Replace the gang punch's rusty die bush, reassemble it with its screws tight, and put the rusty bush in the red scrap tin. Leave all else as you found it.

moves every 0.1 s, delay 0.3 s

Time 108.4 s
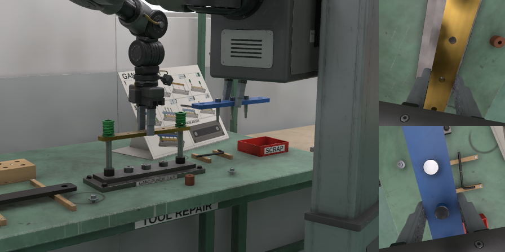C511 R532567668486598489440500580046e584472710 L471582622499600499560500420034e443484577

L501524499e504516503
L501523498e504518503
L501520498e504516503
L501515498e503513502
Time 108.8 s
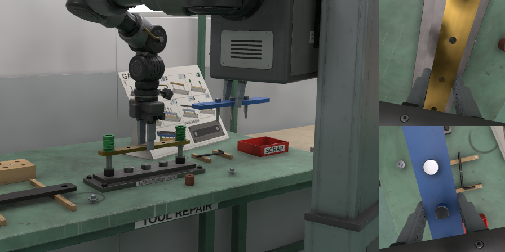C511 R532567668486598489440500580046e584472710 L471592622499600499560500420034e444491578

L501506499e501506500
L501500499e500502500
hold
hold
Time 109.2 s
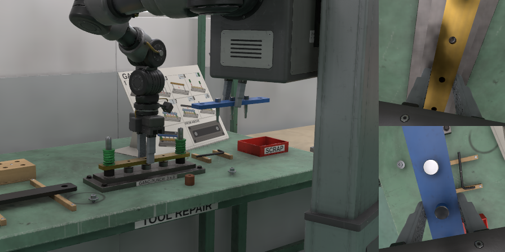C511 R532567668486598489440500580046e584472710 L471599622498600499560500420034e446497578

hold
L501501499500500499518
hold
hold
hold
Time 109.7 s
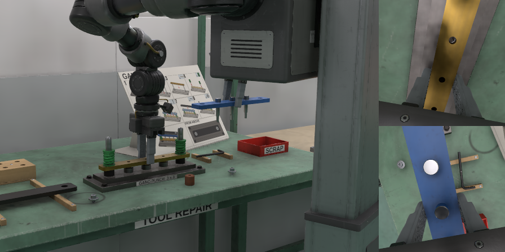C511 R532567668486598489440500580046e584472710 L471599622498600499560500420034e446497578

hold
hold
R498495497 L500493498
R494495493 L500484498
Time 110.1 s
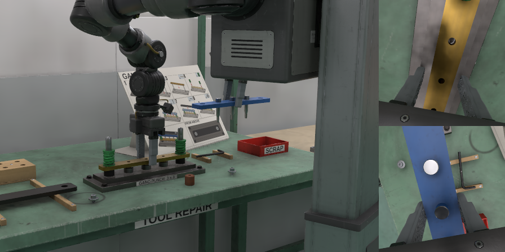C511 R532567668486598489440500580046e584472710 L471600622499600499559500420052e446498578

R488495489 L500472499
R483495486 L500462499e496469499
R478494483 L499455498
R474494480 L498449497
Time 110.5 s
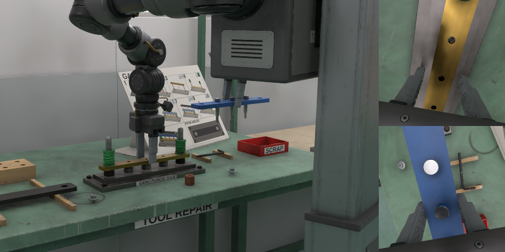C511 R530567667486598490440500580046e580471710 L471596622499600499560500420052e444494578

R470494476 L490456490
R466493473 L477467480
R463493471 L461484467
R460493470 L449495458
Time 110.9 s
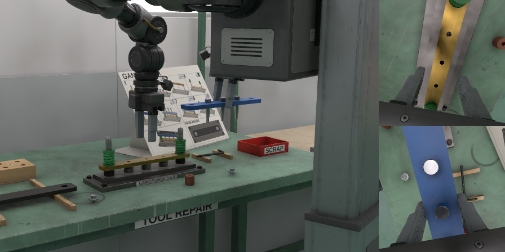C511 R521567660486598490440500580046e564470708 L470578622499600499559500420052e442480575

R461494470e451494475 L443501454e468494447
R461493469e453494473 L442503452e471495445
R461493470e456495473 L443504452e475497444
R462492471e460496472 L446506454e479500446
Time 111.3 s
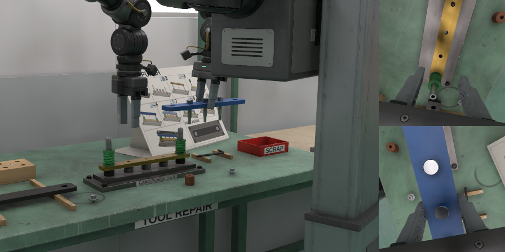C511 R507566649486598490440500580046e544468700 L455572609499600499560500420052e429476558

R462494471e462496470 L447511455500500501504e483505450
R462494470e464497469 L449517457e487509454
R462494471e468499470 L451523459500500500511e489513461
R465494473e472500472 L454529460e492517466
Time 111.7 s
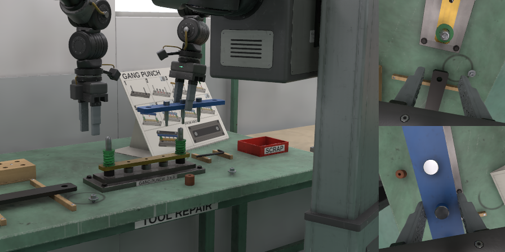C511 R491565638487599490440500580046e527467689 L432575591499600499559500420052e420476537

R471496478e477501475 L458532463e495520470
R478500483e482503480 L463533466e496521475
R486506489e487507486 L469527472e498516482
R491510493e490510490 L477520479e498514486
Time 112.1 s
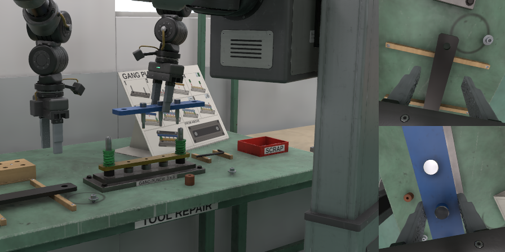C511 R476565626487599490440500580046e515468677 L413585574500600499559499420063e417482523

R496514497e493513494 L487512488e499512491
R499516499e495515497 L495505495e499507494
R501515500e497513498 Le501502498
R502512499e498511499
